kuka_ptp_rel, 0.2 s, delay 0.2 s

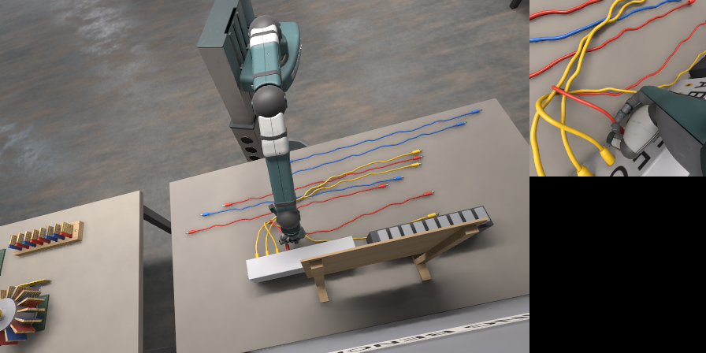R joints 74 76 64 32 -111, 190 -608 861, -46 -46 -76, 67 39 -63, 0, tips 18 36 107, 19 51 108, 7 45 63. Torso joints 817. Base. Camera 373 -838 2004, -25 39 -89, 96 21 -18

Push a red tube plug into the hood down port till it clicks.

PTP_REL {A1 -0.08, A2 0.79, A3 -1.94, A4 1.15, A5 0.08}
